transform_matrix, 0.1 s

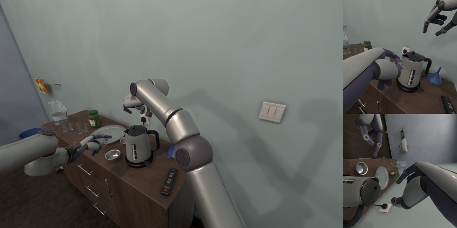R 750 -98 1162, 63 -19 -75, 43 90 13, 20, tips 17 22 137, 25 80 138, 6 37 98, -11 31 88. L 664 58 1026, 11 -73 -67, -98 4 -21, 0, tips 36 -86 104, 29 -124 133, 5 -28 84, -11 -24 77. Camera 56 -32 1476, 84 -32 -44, -35 -94 0
right matrix: -0.651 0.427 0.627 0.750 0.402 0.895 -0.193 -0.098 -0.644 0.126 -0.755 1.162; gripper: 0.020; thumb: 0.017 0.022 0.137; index: 0.025 0.080 0.138; middle: 0.006 0.037 0.098; ring: -0.011 0.031 0.088
left matrix: -0.178 -0.977 0.113 0.664 -0.680 0.039 -0.732 0.058 0.711 -0.208 -0.672 1.026; gripper: 0.000; thumb: 0.036 -0.086 0.104; index: 0.029 -0.124 0.133; middle: 0.005 -0.028 0.084; ring: -0.011 -0.024 0.077

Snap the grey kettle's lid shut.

done
